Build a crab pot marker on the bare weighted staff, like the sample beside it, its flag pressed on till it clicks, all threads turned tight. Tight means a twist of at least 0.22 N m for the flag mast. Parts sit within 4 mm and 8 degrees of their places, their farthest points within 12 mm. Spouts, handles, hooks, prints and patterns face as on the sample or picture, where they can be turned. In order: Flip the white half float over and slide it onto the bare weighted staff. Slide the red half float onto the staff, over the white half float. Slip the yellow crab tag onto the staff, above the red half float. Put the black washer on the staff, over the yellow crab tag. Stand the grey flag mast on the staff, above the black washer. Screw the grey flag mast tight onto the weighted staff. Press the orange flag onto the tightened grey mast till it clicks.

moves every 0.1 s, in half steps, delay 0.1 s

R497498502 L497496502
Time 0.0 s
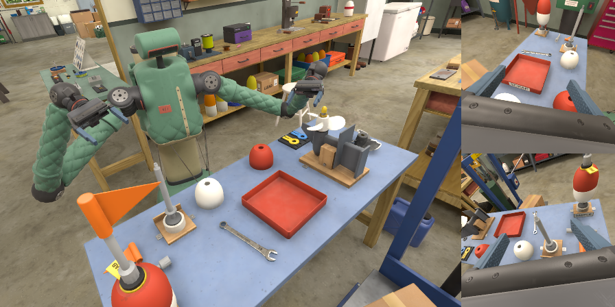C535 R399592420577543452442512419110e285671450 L565616494450537422420515558110e576684625

B498496500
B494487500
B488476500
B482465501
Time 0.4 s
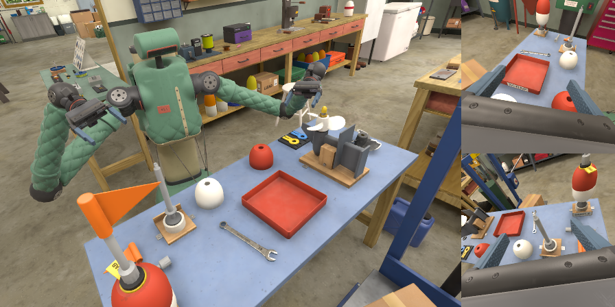C535 R396592420576543452442512419110e282671450 L561617494450537422420514558110e574684625

B478455501
B475449501
B473446500
B473446500
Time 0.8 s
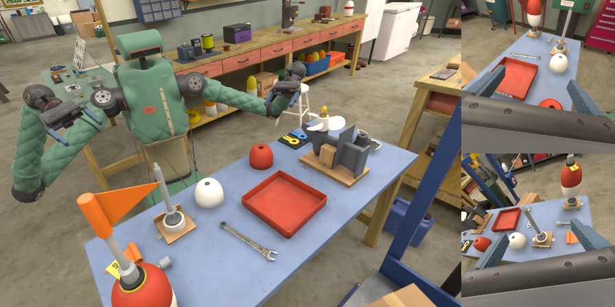C535 R372592422577543452443512419110e262671451 L538616496450537421420515558110e553684627

B475449500
B478455500
B482463500
B487473500
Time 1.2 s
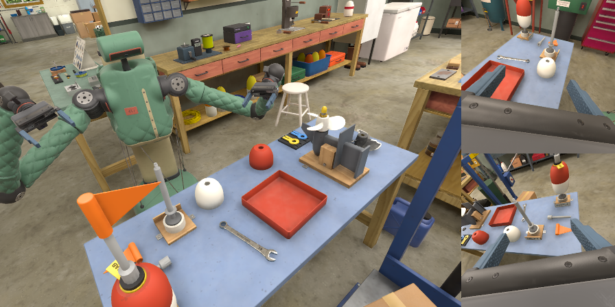C535 R349592423577543452443512419110e238671452 L515616498450537421420515558110e529685628

B493486500
hold
hold
hold
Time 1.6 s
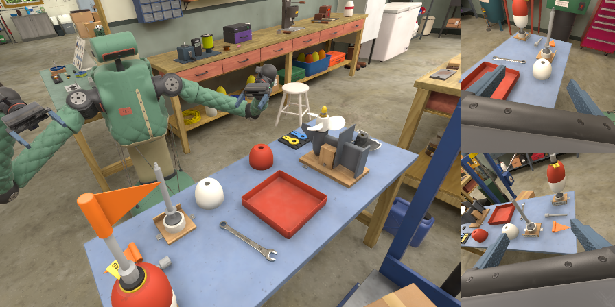C535 R344592423577543452443512419110e230671452 L509616498450537421420515558110e520685629

hold
hold
hold
hold
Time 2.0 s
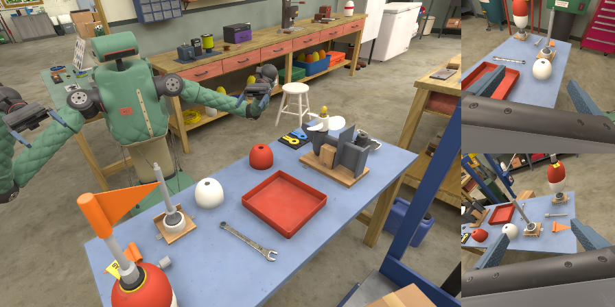C535 R344592423577543452443512419110e230671452 L509616498450537421420515558110e520684629

R501498502
R508502502
R521508503499498498500
R542518507498496497500
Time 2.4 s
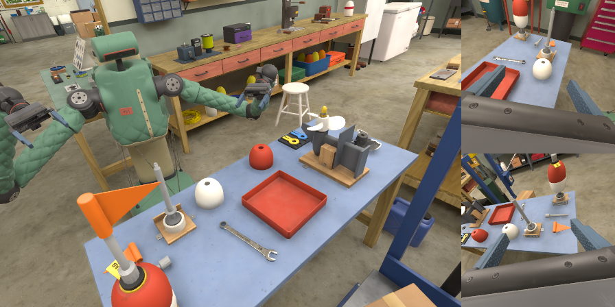C535 R346593423577543452443512419110e231671452 L509616498450537421420515558110e520684629

R561528507498492497500
R576538509497488495500
R585548511496486493500
R586554512496486490500
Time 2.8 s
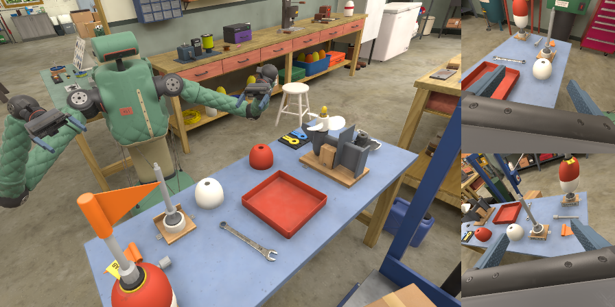C535 R361600425581540457449512415110e239677451 L510616498450537421420515558110e520684629

R587556514495486489500
R584556513494486490500e561570518
R585560515494484490500
R583558516494486490500
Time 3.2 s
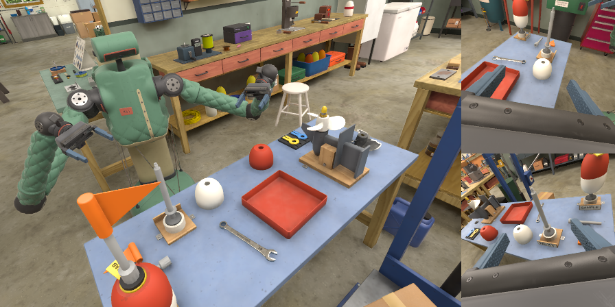C535 R380613427588532465460512409110e251691453 L509616498450537421420515558110e521684629

R584560518494486490500
R584560521494486490500
R581560520493486488500
R581562520493488488500
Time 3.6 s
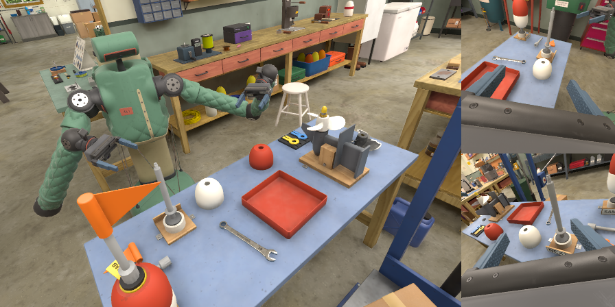C535 R399627431593524474470510405110e262704459 L509616498450537421420515558110e521684629

R579560521493488488500
R582560522493488488500
R579558521493488488500
R579560521491490489500
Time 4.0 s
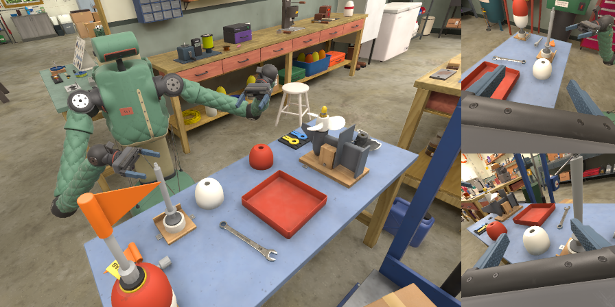C535 R417640435597514481480507402110e272716467 L509616498450537421420515558110e521684629

R582562522490490488500
R581558520493492488500
R579558517494492490500
R572550514495494492500
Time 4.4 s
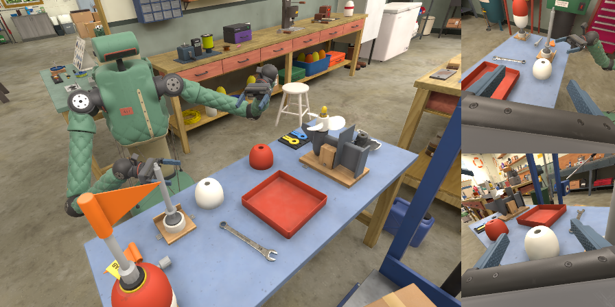C535 R436654440599505488487502401110e282724474 L509616498450537421420515558110e521684629

R563544510497496495500
R545532507
R528520504
R513508501
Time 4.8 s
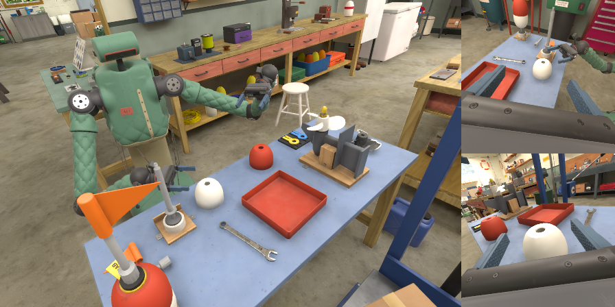C535 R449663441599502490490500400110e290727478 L509616498450537421420515558110e521684629

hold
hold
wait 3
R494494501
hold
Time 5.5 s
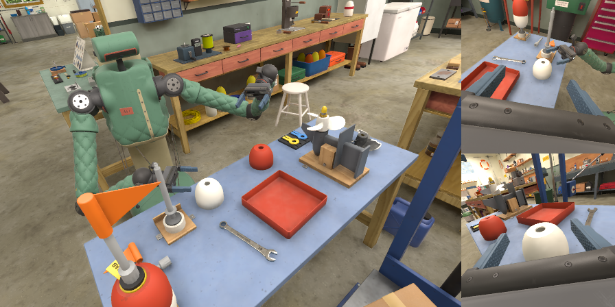C535 R450664441599502490490500400110e292728478 L509616498450537421420515558110e521684629

hold
hold
R507504500499500498500
R519510500
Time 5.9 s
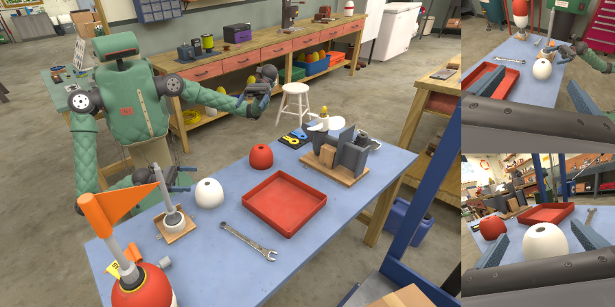C535 R449664441599502490490500400110e291728478 L509616498450537421420515558110e521684629

R534520498
R545528496
R545530496
R539526499
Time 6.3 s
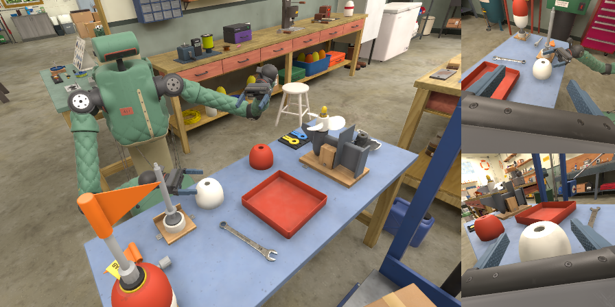C535 R457669441600501490490500400110e296728479 L509616498450537421420515558110e521684629

R531520497
R525512498
R516508499
R510504501
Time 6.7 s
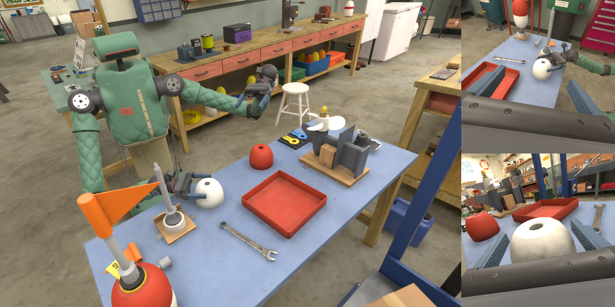C535 R464674440599501490490500400110e302729480 L509616498450537421420515558110e521684628

hold
R500498500
R497498499500500500494
R498496501
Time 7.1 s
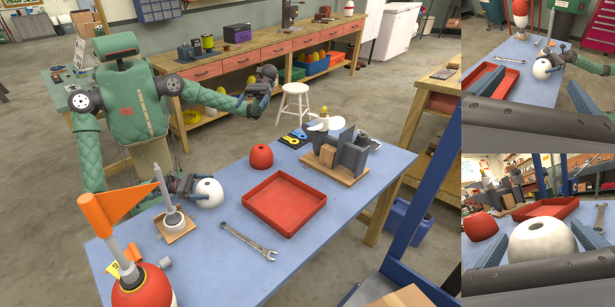C535 R466675440599501490490500400110e303729480 L509616498450537421420515558110e521684629

hold
R498496501499500498494
hold
hold
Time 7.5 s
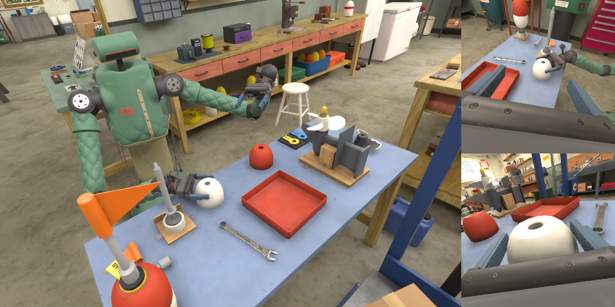C535 R466675440600501490490500400107e303729480 L509616498450537421420515558110e521684629

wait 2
R497486502e503490489 L500502500500498500500
R497474502500500500500e506488487 L505508497502496499500
R493460500504498500500e512490490 L511522495506490499500
R489452502511498498500e515492493 L515538493508484497500
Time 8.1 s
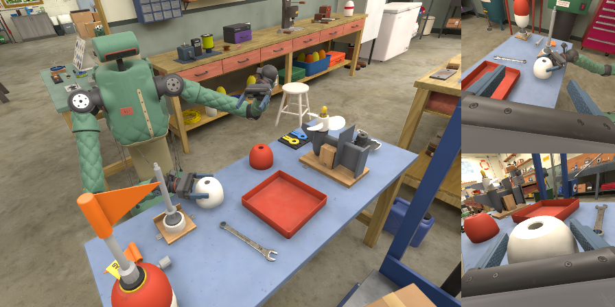C535 R466673440600501490490500400107e303727479 L510617498451537421419515557110e521684629

R485450502519498497500 L517552494509478499500
R479448501526496496500 L518562496512472500500
R479454501532494494500 L519566500513470499500
R479458501536494494500 L518566503516468499500
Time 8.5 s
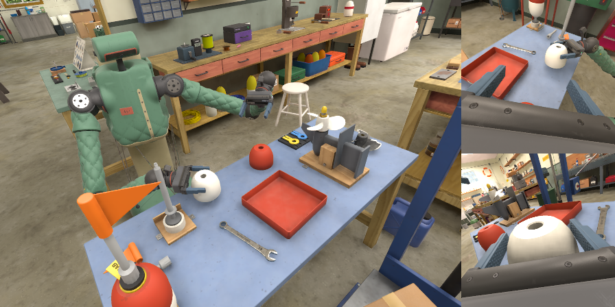C535 R463663440600501492492513401107e305727478 L514629496464543417411511544110e519686636

R481464500536494494500 L515564505517468501500
R480464498537494495500 L514562508518468503500e492502529
R480466498537494495500 L514560510518468503500
R482466497537494495500 L512558511518468503500
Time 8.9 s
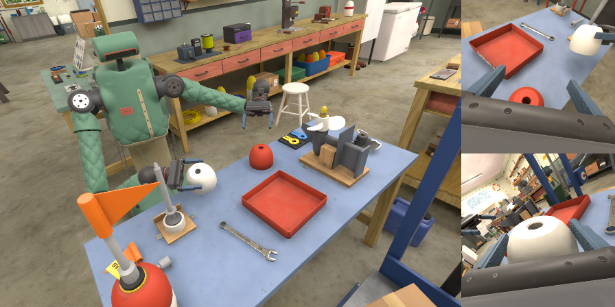C535 R459655440600498497498540409107e308727480 L518644497484554417403506523110e516686645

R481464496537494495500 L511558510519470504500
R481464496537492498500 L510556505519472504500
R480466494537494498500 L510552501517474504500
R480464494537494498500 L507546500514478503500
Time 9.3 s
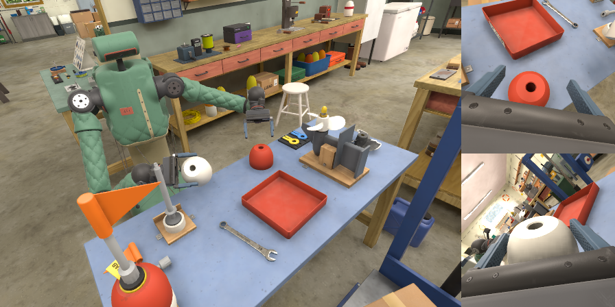C535 R455649439600496501503564423107e311728481 L521657498500564424400501501110e516684649

R481464496537494498500 L503532498510484501500
R481464496537494498500 L501520497507490500500
R482466495538496500500 L500508500
R481464493538496500500
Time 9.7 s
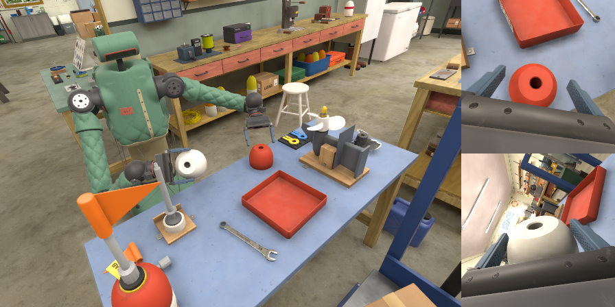C535 R451641437600494505507585448107e315727481 L523666498509571430401500487110e517682649

R481464493538496500500 L497496502
R482464490538496500500
R483466492536496501500
R482466490536496501500
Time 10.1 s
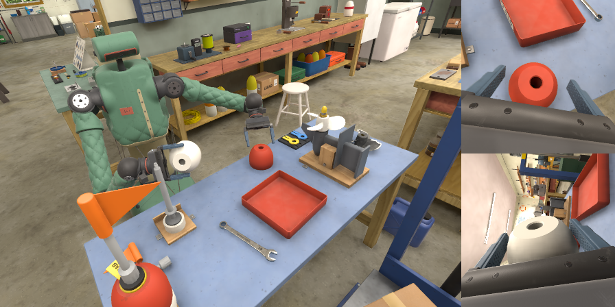C535 R448635435600494506508596472107e318726481 L523666498509571430401500488110e517682649

R484466489538498500500
R484466489539498502500
R484466489537498503500
R484466486537498503500
